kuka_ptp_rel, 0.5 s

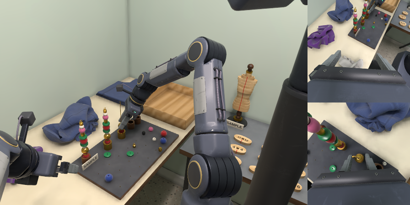R joints 50 29 14 88 10 41 101, 496 -464 870, 44 25 -86, 50 -87 0, 40. L joints -6 21 23 104 8 39 -56, 441 -32 1028, 18 -63 -76, -96 -27 0, 110. Torso joints 458. Camera 35 284 1489, 33 -80 -51, -91 -40 3

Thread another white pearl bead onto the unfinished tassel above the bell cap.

R: PTP_REL {A1 13.88, A2 -7.68, A3 3.22, A4 8.61, A5 5.78, A6 0.43, A7 -9.77}
R: GRIP(28.8)
L: PTP_REL {A1 0.01, A2 0.02, A3 0.00, A4 -0.06, A5 0.00, A6 0.05, A7 0.00}
